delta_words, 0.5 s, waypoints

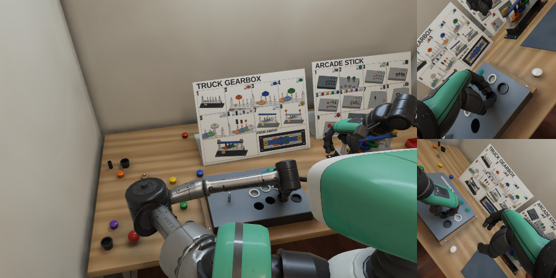R 349 584 645, 0 100 0, -51 0 86, 40, tips 15 19 124, 24 74 125, 6 74 125, -10 40 66, -22 39 59. L 210 719 619, 1 100 4, -17 4 -98, 14, tips 15 -33 124, 24 -61 125, 6 -61 125, -10 -40 66, -21 -39 59. Base. Camera 789, -1 63 78, 100 2 0

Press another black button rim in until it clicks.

R right 0 open 1t500499500i500500500m500500500r500500499l500500500 L right 1 down 14 near 1 close 14t500494498i500503499m500503499r500501497l500500497 B500500500
